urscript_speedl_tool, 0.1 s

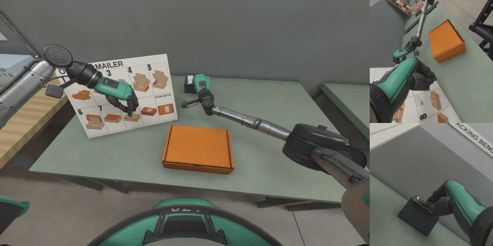R 54 400 589, -11 57 82, -11 -82 56, 0, tips 15 39 124, 21 49 125, 4 50 124, -12 45 121, -27 49 109. L -208 341 310, 0 100 0, -100 0 -9, 0, tips 13 -51 121, 22 -49 125, 2 -49 125, -13 -51 122, -27 -53 109. Base. Head 0 48. Camera 1338, 0 79 61, 100 0 0

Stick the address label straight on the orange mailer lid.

speedl(in_tool([-0.003, 0.051, -0.034, 0.00, 0.00, 0.00]), a=5) # right
rq_move(255) # right
set_thumb([0.000, 0.000, 0.000]) # right
set_index([-0.004, 0.010, 0.001]) # right
set_middle([0.000, 0.000, 0.000]) # right
set_ring([0.000, 0.000, 0.000]) # right
set_little([0.000, 0.000, 0.000]) # right
speedl(in_tool([0.000, 0.000, 0.000, 0.00, 0.00, 0.00]), a=5) # left
rq_move(255) # left
set_thumb([0.000, 0.000, 0.000]) # left
set_index([0.000, 0.000, 0.000]) # left
set_middle([0.000, 0.000, 0.000]) # left
set_ring([0.000, 0.000, 0.000]) # left
set_little([0.000, 0.000, 0.000]) # left
set_base([0.000, 0.000, 0.00])
set_head([0.00, 0.00])
